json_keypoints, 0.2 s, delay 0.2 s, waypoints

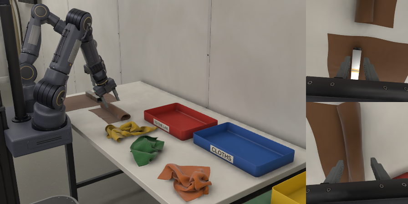R 436 -38 871, 38 0 -93, 93 0 37, 62. L 454 178 922, 10 0 -100, -100 0 -10, 30. Base. Camera -380 -1702 1504, 51 79 -33, 84 -55 -2
{"right": {"points": [391.2, -38.0, 981.9, 398.2, -37.9, 855.3, 474.3, -38.1, 886.1]}, "left": {"points": [442.3, 178.2, 1041.2, 429.1, 178.2, 919.3, 478.8, 178.2, 924.1]}, "base": [0.0, 0.0, 0.000]}

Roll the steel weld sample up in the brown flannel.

{"right": {"points": [428.8, -37.6, 987.8, 402.7, -38.0, 863.7, 484.2, -37.8, 873.7]}, "left": {"points": [441.7, 178.3, 1041.3, 428.8, 178.1, 919.4, 478.5, 178.1, 924.4]}, "base": [-0.5, 0.0, 0.000]}
